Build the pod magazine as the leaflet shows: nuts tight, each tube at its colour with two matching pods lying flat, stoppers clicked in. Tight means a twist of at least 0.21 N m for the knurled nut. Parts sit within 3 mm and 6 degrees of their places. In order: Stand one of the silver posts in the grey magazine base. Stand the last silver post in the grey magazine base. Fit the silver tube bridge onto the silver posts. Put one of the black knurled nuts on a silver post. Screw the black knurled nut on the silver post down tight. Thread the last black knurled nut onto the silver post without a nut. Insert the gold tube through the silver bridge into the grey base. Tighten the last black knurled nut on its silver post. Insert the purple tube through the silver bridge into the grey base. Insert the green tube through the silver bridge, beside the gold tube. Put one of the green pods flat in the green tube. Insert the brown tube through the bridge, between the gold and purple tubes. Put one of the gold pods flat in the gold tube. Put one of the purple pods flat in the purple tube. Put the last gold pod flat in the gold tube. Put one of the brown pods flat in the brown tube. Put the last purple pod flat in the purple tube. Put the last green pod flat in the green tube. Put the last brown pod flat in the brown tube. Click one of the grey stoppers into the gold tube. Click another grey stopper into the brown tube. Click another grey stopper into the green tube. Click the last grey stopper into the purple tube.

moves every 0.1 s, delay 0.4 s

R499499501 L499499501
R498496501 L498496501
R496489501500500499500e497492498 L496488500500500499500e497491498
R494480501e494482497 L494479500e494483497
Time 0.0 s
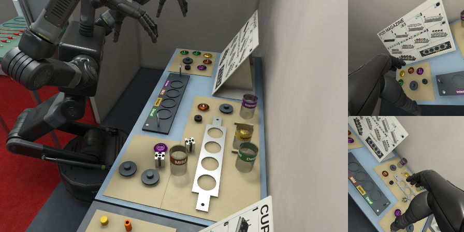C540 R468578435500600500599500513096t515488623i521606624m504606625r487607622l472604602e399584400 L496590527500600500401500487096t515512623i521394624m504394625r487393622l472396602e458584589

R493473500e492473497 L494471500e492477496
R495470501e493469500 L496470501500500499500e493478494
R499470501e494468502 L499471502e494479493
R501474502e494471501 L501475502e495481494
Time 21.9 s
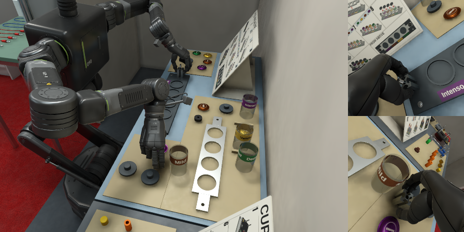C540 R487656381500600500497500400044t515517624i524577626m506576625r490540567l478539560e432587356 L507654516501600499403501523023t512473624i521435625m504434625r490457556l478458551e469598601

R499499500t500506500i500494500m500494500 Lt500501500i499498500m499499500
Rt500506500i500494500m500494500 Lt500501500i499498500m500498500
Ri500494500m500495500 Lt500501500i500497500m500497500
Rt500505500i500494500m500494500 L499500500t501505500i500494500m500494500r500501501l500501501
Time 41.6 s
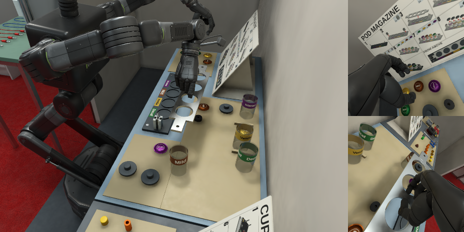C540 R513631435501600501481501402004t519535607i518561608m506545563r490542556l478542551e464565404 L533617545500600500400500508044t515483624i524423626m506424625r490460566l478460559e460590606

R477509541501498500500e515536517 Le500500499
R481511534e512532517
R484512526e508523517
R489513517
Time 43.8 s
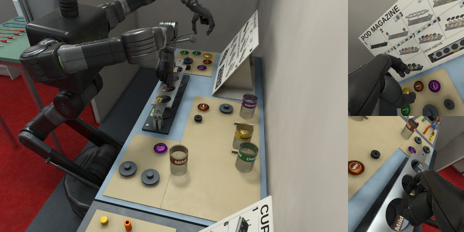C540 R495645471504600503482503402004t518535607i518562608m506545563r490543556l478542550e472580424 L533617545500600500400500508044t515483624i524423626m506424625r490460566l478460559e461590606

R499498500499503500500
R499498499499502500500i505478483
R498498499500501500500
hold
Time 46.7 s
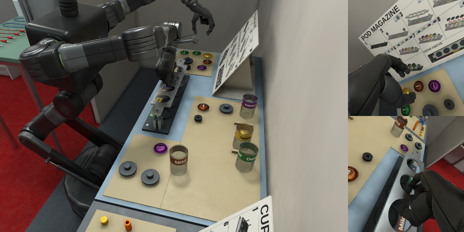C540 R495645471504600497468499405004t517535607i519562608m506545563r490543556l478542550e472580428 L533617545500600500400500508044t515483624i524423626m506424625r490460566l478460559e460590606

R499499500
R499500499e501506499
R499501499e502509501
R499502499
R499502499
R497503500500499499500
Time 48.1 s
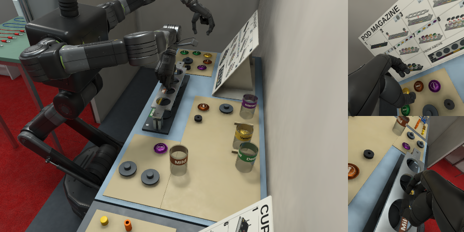C540 R495648471505600497469499405004t517535607i519562608m506545563r490543556l478542550e473583427 L533617545500600500400500508044t515483624i524423626m506424625r490460566l478460559e460590606

hold
hold
R498497499
hold
hold
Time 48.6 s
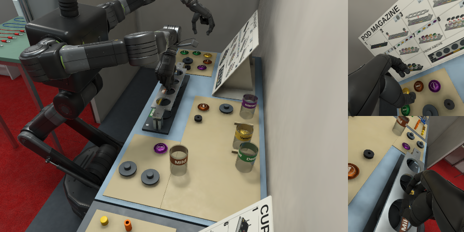C540 R495649471505600497469498405004t517535607i519562608m506545563r490543556l478542550e473584428 L533617545500600500400500508044t515483624i524423626m506424625r490460566l478460559e460590606

Rt504521486
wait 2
R499501500
R500503500499500501500
R499505500
R499504499
R499504499
R499503499e501509500
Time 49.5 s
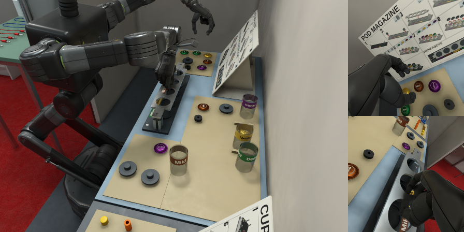C540 R495649471505600497469498405004t517535607i519561608m506545563r490543556l478542550e473584428 L533617545500600500400500508044t515483624i524423626m506424625r490460566l478460559e460590606

R499503499
R498502499
hold
hold
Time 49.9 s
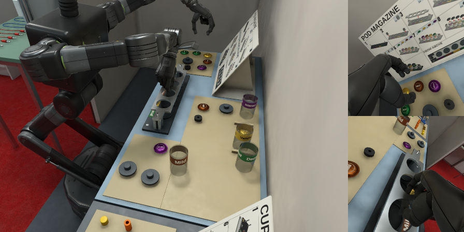C540 R495652471504600496469497405004t517535606i519562608m506545563r490543556l478542550e473585429 L533617545500600500400500508044t515483624i524423626m506424625r490460566l478460559e460590606

R498500500
R498498500t504521488
hold
R498499499
R498501499498500500500
R499502499
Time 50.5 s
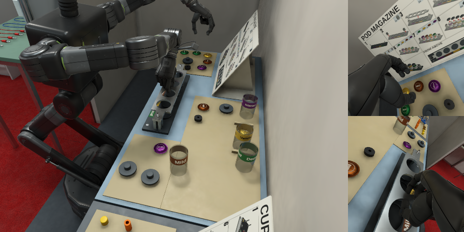C540 R495652471504600496469497405004t517535606i519562608m506545563r490543556l478542550e474587428 L533617545500600500400500508044t515483624i524423626m506424625r490460566l478460559e460590606

hold
hold
hold
R499500500499501500500t502511495i502488493
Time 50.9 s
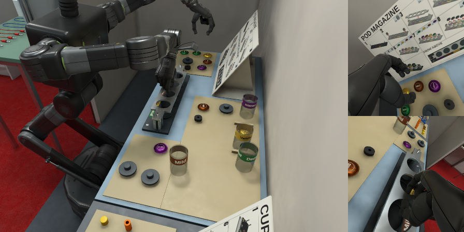C540 R495653471504600495469496405004t517534606i519561608m506545563r490543556l478542550e474588428 L533617545500600500400500508044t515483624i524423626m506424625r490460566l478460559e460590606

Rt500501500i500499500
Rt500499500i500501500
Rt500498500i500502500
R499500499500499500500t500497500i500502500
Rt500496501i500503500
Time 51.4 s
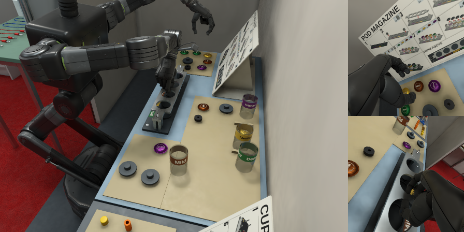C540 R495653471503600493469495405004t517534606i519561608m506545563r490543556l478542550e474588429 L533617545500600500400500508044t515483624i524423626m506424625r490460566l478460559e460590606

Rt500494501i499505499m500499504r500499504l500499503
R498496497t500495501m500499506e499493499
R498482487501495500500t500496500i499502500m500500506r500498507l501498506e498481488
R498468474501489500500t500498499m500500506r500499504l501499503e496471474
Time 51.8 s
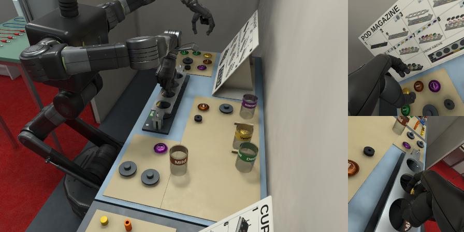C540 R495653471503600493469495405007t517532606i519564608m506545563r490543556l478542550e474588430 L533617545500600500400500508044t515483624i524423626m506424625r490460566l478460559e460590606

R497464463500484501500i499500500m500500505l501498504e493469463
R496471458500482501500m500499504r500500502l501499503e488465459 L498499495
R497476456500481501500m500500503r500500502e481454463 L497505477500501500500
R497479456500481501500r500500502e475449467 L495513457500502500500
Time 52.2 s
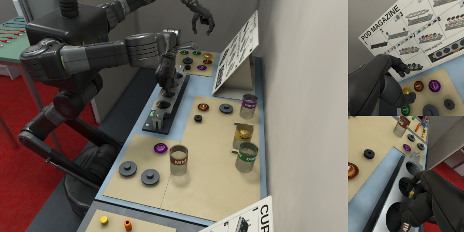C540 R495649468504600494474495404015t517526607i518568608m506544569r490541561l478540555e473585428 L533617545500600500400500508044t515483624i524423626m506424625r490460566l478460559e460590606

R497479455500481501500m500500501r500500502l500500501e471454466 L494516444
R497479454500481502500e471469459 L494516442500502500500
R497479455500481502500e472485452 L494515443500503499500
R497479455500481501500e471495449 L494517443500503499500
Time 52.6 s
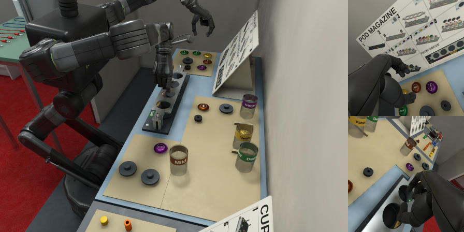C540 R494638451504600495499495400015t517526606i517568607m506544574r490541564l479539559e468570412 L533619540499600500400499509044t515483624i524423626m506424625r490460566l478460559e462590605

R496480456500481501500 L494516442500502500500
R497479456500481500500 L494516442500502500500e534499459
R497480457500481501500 L493516443500503500500e531499457
R497480458500482501500 L493516444500503500500e528501455
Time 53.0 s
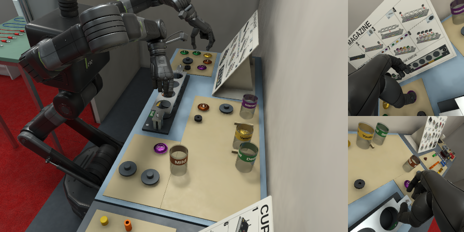C540 R493630433503600497526496403015t517526606i517568607m506544574r490541566l479539559e457556395 L531626517500600500401500512044t515483624i524423626m506424625r490460566l478460559e475588595

R496481460500483501500 L494516444499502500500e526504451
R497482461500483500500 L494516443499502499500e523505449
R497483463500483501500 L494516444500503499500e519505449
R498482464500484501500 L494516443500503500500
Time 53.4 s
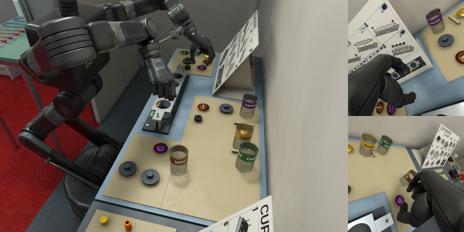C540 R492622416502600498550497414015t517526606i517568607m506544574r490541566l479539559e441556375 L528633494500600501401499516044t515483624i524423626m506424625r490460566l478460559e489588578

R497483465500484501500 L494517444500503500500
R498484465500485500500 L494517445
R498484466500485500500 L494516446499502499500e504509448
R497486467500485501500 L494516449499503499500e501508451
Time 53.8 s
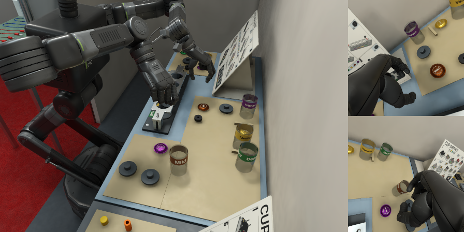C540 R491615400502600499569498428015t517526606i517568607m506544574r490541566l479539559e423560360 L526640471500600501402500519044t515483624i524423626m506424625r490460566l478460559e498589558

R497489467500484501500 L495518456e498510457
R498493469500485500500 L496520465499502500500e497513465
R499495480500491500500 L498513480
R499498493500496500500 L499505493
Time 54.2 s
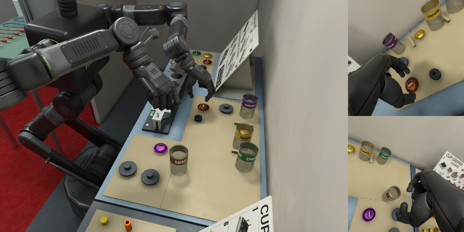C540 R490609386501600500583499444015t517526606i517568607m506544574r490541566l479539559e408567352 L524647448500600501402500522044t515483624i524423626m506424625r490460566l478460559e502593536

hold
hold
L499499501
hold
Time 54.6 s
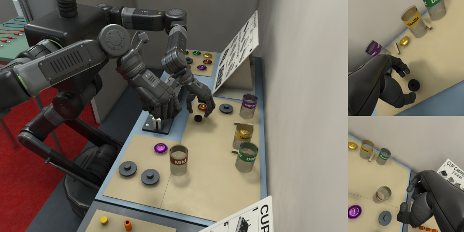C540 R489607375500600500591500458015t517526606i517568607m506544574r490541566l479539559e399574348 L523654435500600500403500524044t515483624i524423626m506424625r490460566l478460559e501597522

hold
R499499502
R500499503
hold
